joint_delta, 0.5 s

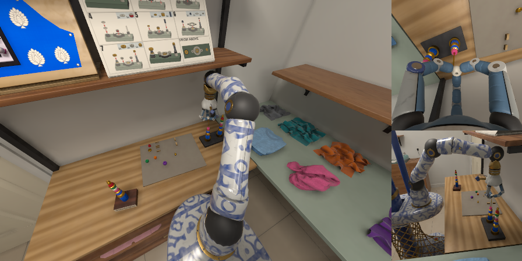R joints 43 38 31 70 -18 77 -52, 550 -232 988, 0 1 -100, 78 62 0, 15, tips 0 -16 132, 14 7 132, -14 8 132. Torso joints 473. Base. Camera 14 114 1501, 65 -32 -70, -44 -90 0

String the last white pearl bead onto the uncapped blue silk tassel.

R496515495475494507494485t500501499i496498498m504498498 B500500500
